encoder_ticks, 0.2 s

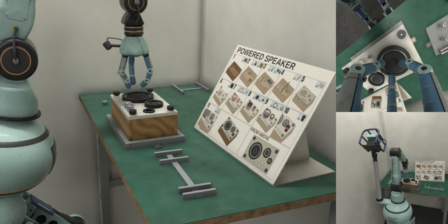R joints 2 -4 129 0 45 -28, 311 -10 150, 0 0 -100, 90 44 0, 36, tips 0 -27 147, 23 13 147, -22 13 146. Torso joints 209. Base. Camera -30 -1246 481, 33 89 -32, 94 -34 0
2067,2003,3517,2049,2558,1730,36,0,-27,147,23,13,147,-22,13,146,209,0,0,2048

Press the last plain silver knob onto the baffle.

1942,2010,3509,2025,2560,1722,37,0,-26,147,23,13,146,-23,13,146,209,0,0,2048
